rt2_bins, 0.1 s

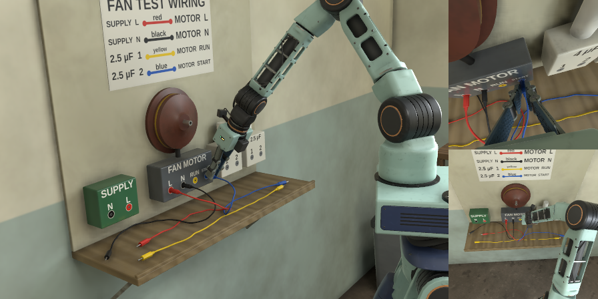R 579 -192 107, 51 -23 -83, -41 -91 0, 11. Camera 96 1273 588, 28 -92 -26, -96 -28 -5

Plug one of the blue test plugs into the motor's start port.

0 130 127 128 128 128 128 255
